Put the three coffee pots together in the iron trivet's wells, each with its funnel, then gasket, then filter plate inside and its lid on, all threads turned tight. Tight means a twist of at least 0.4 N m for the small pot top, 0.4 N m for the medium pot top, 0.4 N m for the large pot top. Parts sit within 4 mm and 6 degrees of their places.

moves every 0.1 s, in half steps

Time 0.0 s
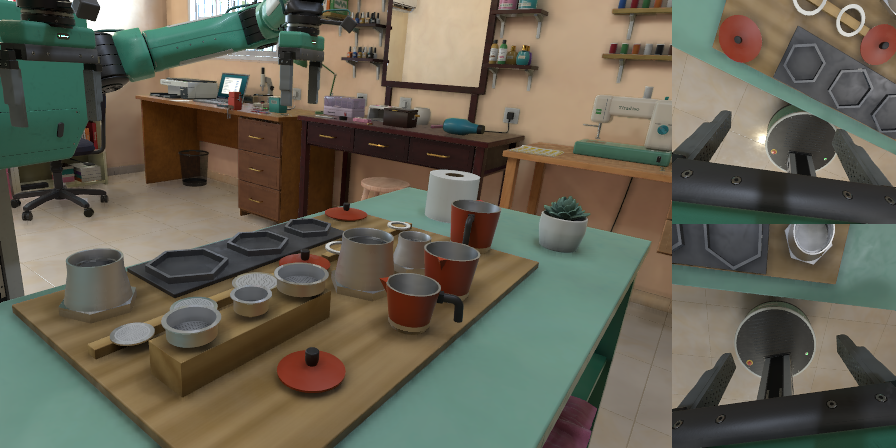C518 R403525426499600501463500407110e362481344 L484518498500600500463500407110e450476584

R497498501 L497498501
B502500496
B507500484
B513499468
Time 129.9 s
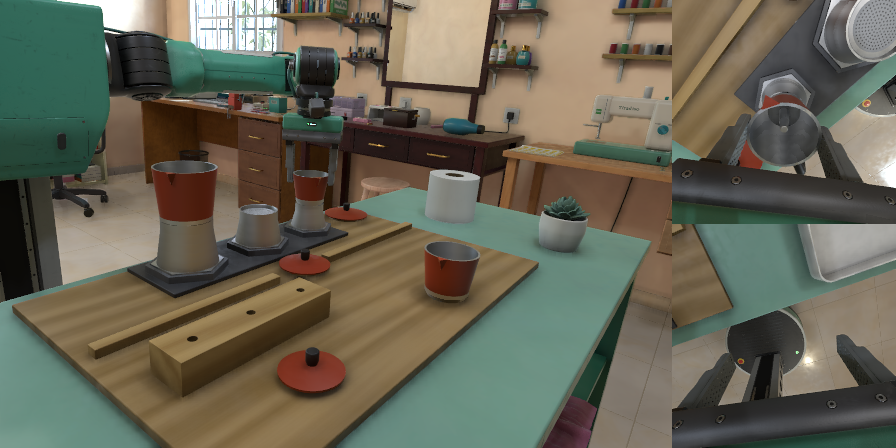C518 R371521376500600500426500432110e295483327 L492554484500600501400500509070e476506575

L497502501498544499500
L497502501498588499500
L497502501498606499500
L499502502499606502500
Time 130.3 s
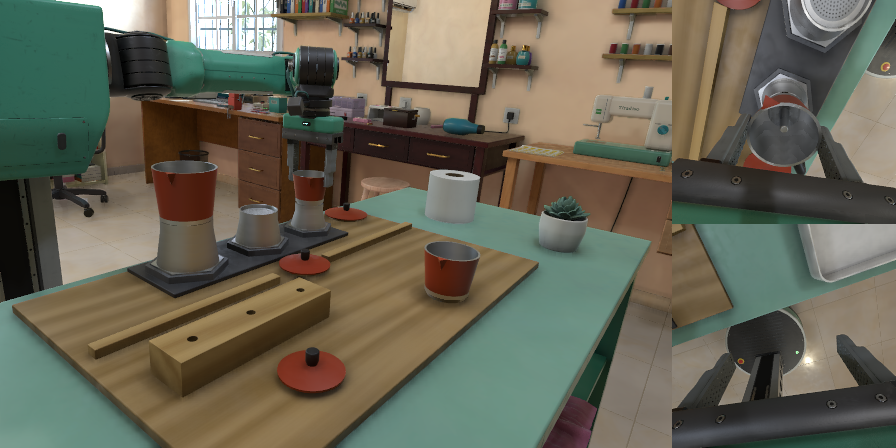C518 R371521376500600500426500432110e295483327 L492554484500600500417500556070e476506576

L499502502499608502500
L499502502500608500500e501506498
L497502501500608500500
L497502501500608500500
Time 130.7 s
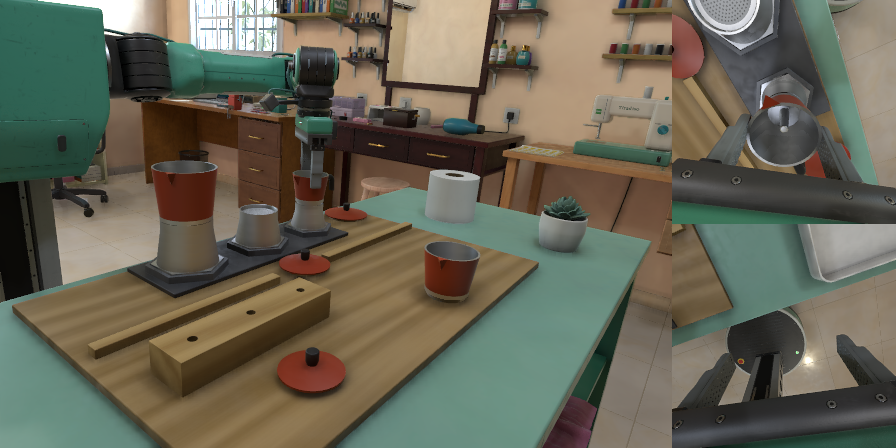C518 R371521376500600500426500432110e295484327 L492554484500600500481500598070e476506576

L499502502500608500500
L499502502500608500500
L499502502500608500500
L499502502500608500500
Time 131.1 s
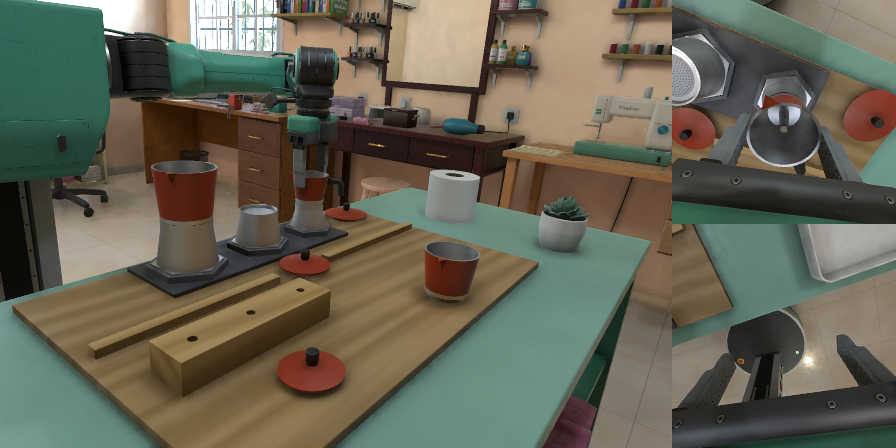C518 R371521376500600500426500432110e295484327 L492554484500600500556500583070e476506576

L499500502500608500500
L499500502500608500500
L499500502500608500500
L499502502500606500500
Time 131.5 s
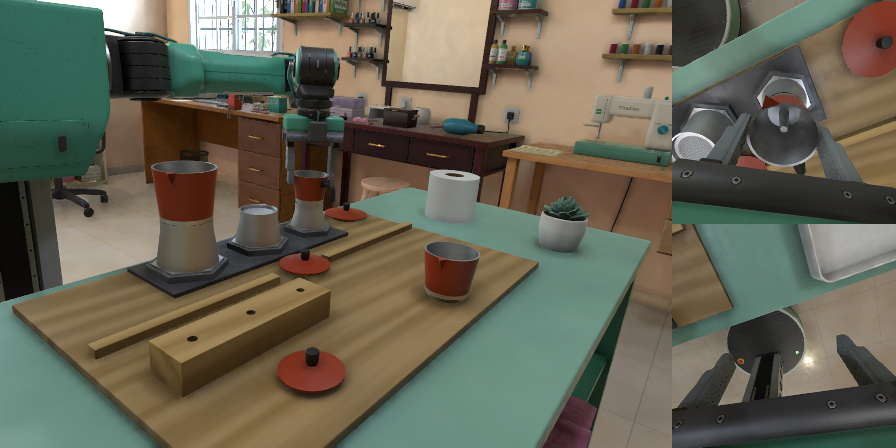C518 R371521376500600500426500432110e295484327 L492555484500600500598500519070e476506576

L499500502501606498500
L499500502501606498500
L499500502500608500500
L499500502500606500500
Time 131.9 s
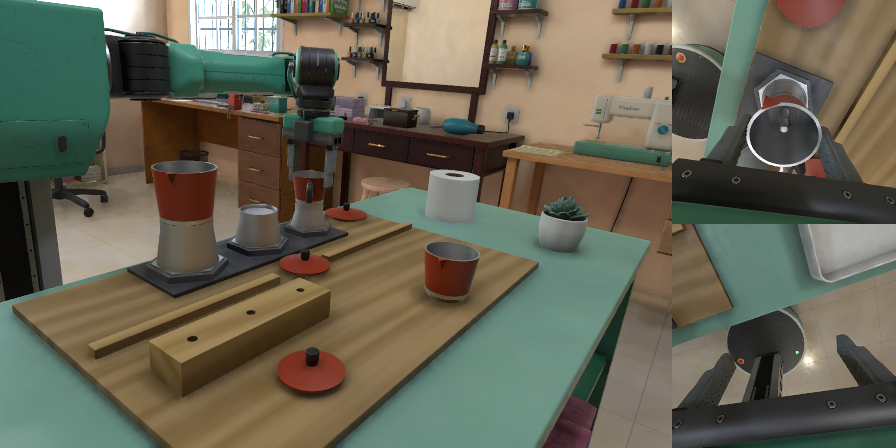C518 R371521376500600500426500432110e295484327 L492555484500600500583500444070e476506576

L499500502501606498500
Re501500498 L499500502501606498500e502508497
L499500502500608500500
L499500502500614500500
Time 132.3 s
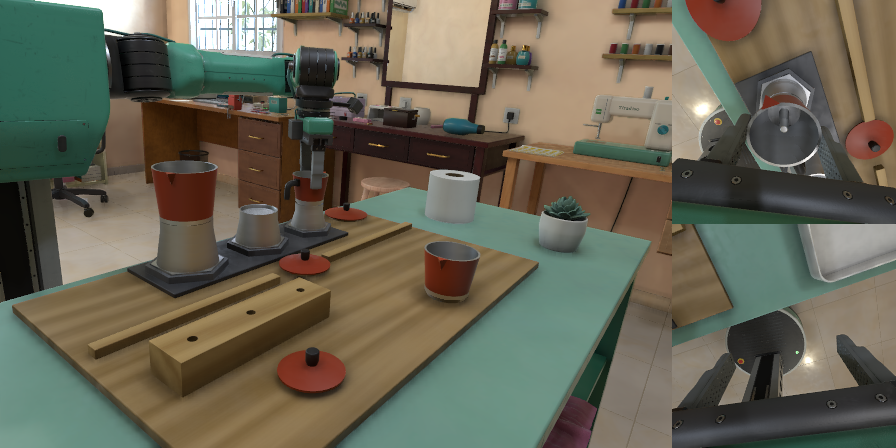C518 R371521376500600500426500432110e295484327 L492555484500600500520500402070e476506576

L499500502498610499500
L499500502498606499500
L500500500500606500500
L498500499501606498500
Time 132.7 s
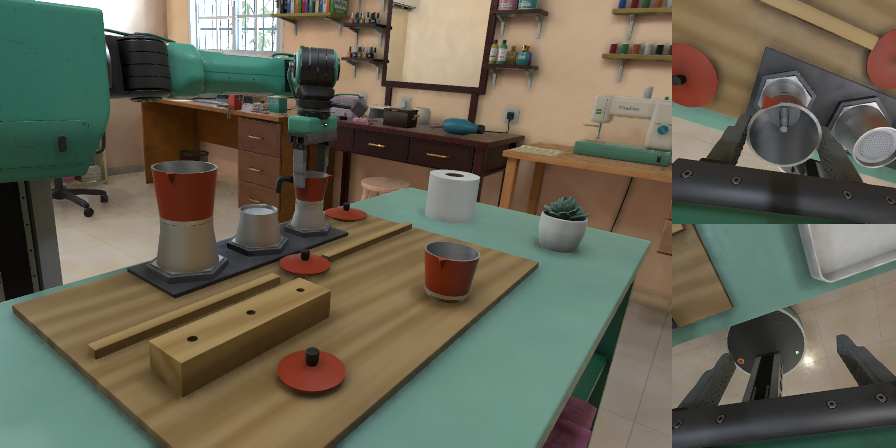C518 R371521376500600500426500432110e295484327 L492555484499600500444500417070e476506576

L497500501498606499500
L499500502498600499500
L499500502500564500500
L498500499500524500500
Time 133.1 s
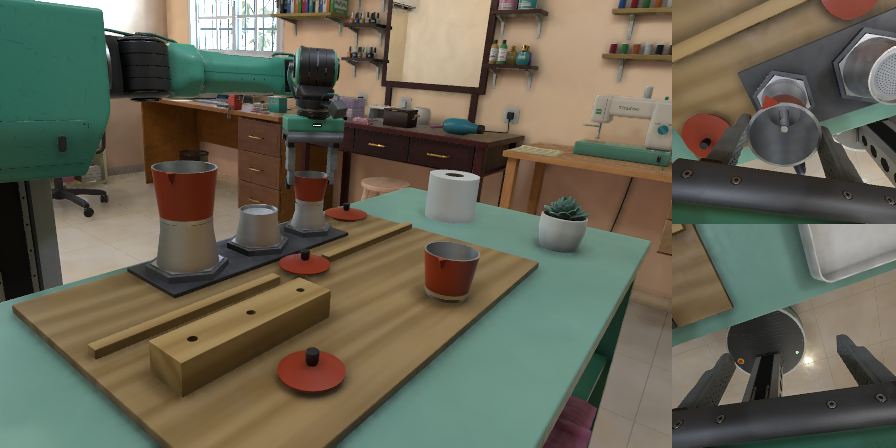C518 R371521376500600500426500432110e295484327 L492555484500600500405500469070e476506576

hold
hold
L499500502498500499512
hold
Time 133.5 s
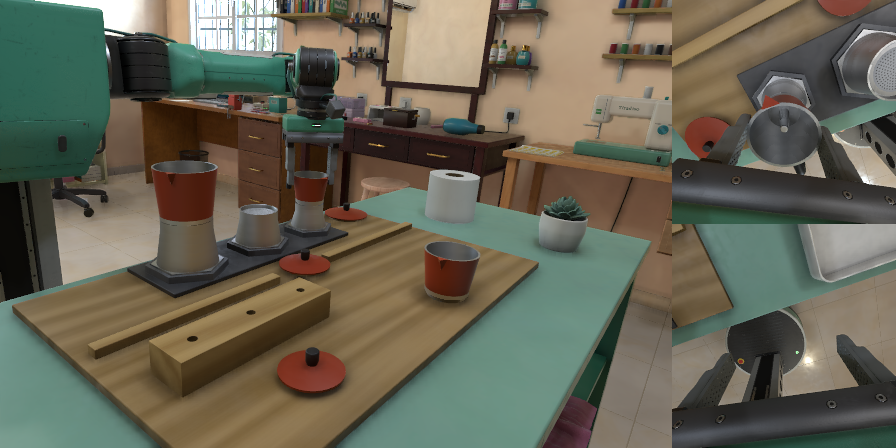C518 R371521376500600500426500432110e295484327 L492555484500600500404500471078e476506576

hold
hold
L496494500500492500500
L497476501500454500500
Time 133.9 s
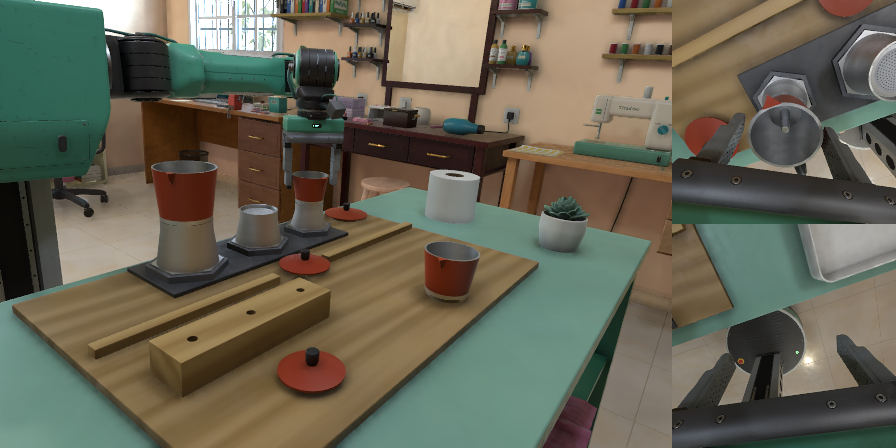C518 R372521376500600500426500432110e295484327 L492555484500600500405500469082e476506576

L498458499500412500500
L498466499500392500500
L497486501500388500500
L497496501500388500500
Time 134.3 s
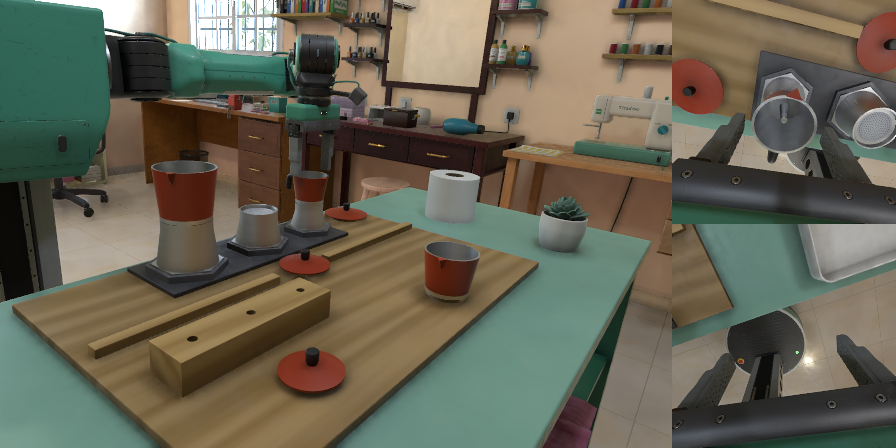C518 R372521376500600500426500432110e295484327 L492549484500600500449500414082e476506575

L497498501500388500500
L497498501500388500500
L497498501500388500500
L497498501500388500500
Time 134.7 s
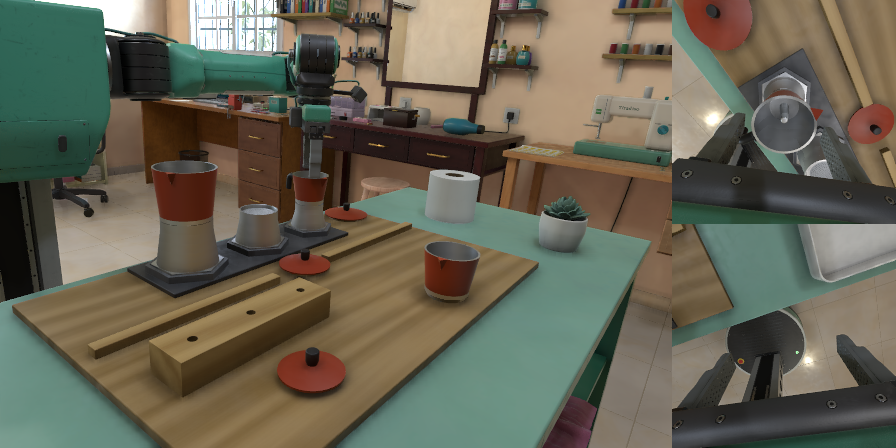C518 R372521376500600500426500432110e295484327 L492549484500600500529500404082e476505575

L497498501500388500500
L497498501500388500500
L497498501500388500500
L497498501500390500500
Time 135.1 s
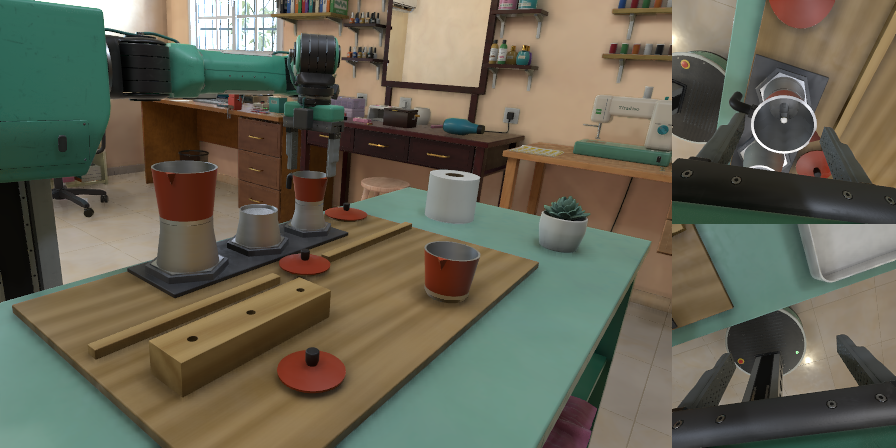C518 R372521376500600500426500432110e295484327 L492549484500600500590500456082e476505575

L498498499500388500500
L498498499500388500500
L497498501500388500500
L497498501500388500500
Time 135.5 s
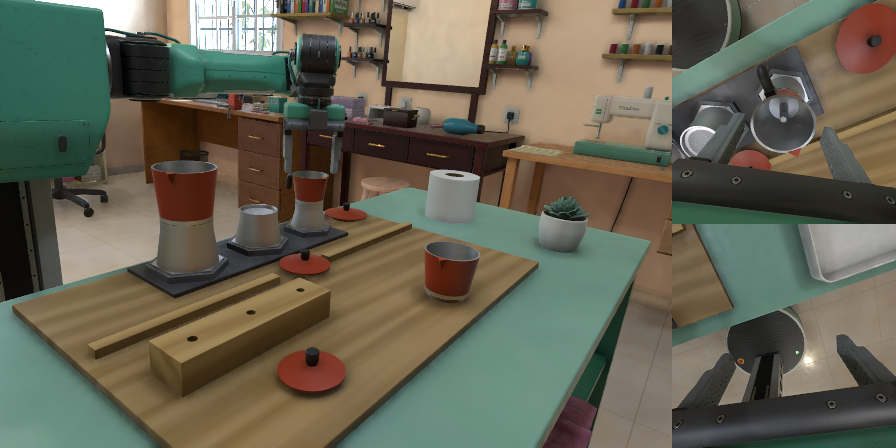C518 R372521376500600500426500432110e295484327 L492549484499600500593501536082e476505575

L497498501500388500500
L497498501501388498500
L497498501501388498500
Re501502498 L497498501500390500500e502508497
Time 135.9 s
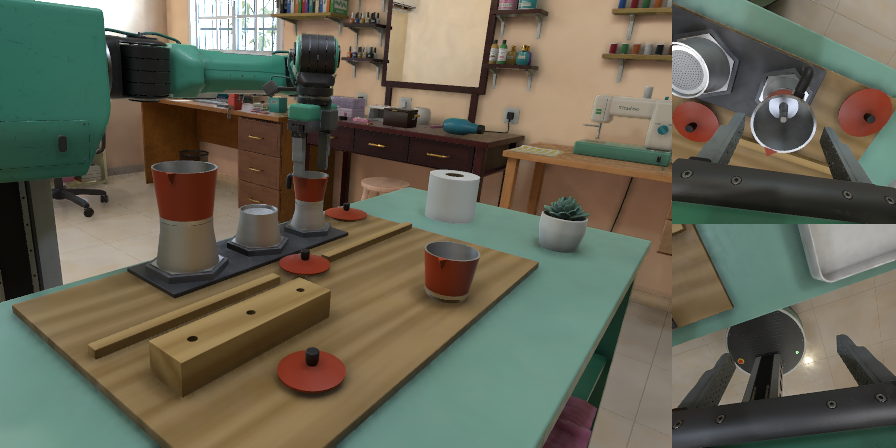C518 R372521376500600500426500432110e295484327 L492549484500600500537500593082e476505575

L497498501500390500500
L500496500500388500500
L497500501500388500500
L497500501500388500500
